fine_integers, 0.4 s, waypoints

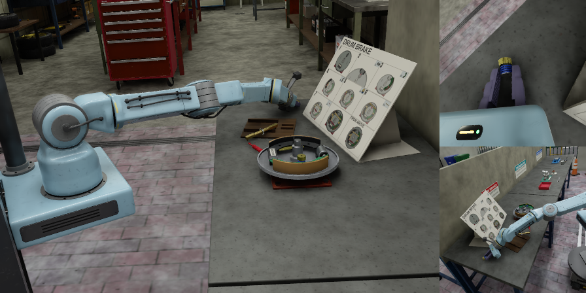R 921 215 15, 79 34 -51, 40 -92 0, 21. Base. Camera -54 -1118 580, 40 82 -40, 89 -46 -7
92067,21478,1538,-25114,-5197,-14405,2077,0,0,0

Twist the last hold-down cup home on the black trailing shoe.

91695,21278,3978,-25192,-5217,-14299,119,-1,0,0
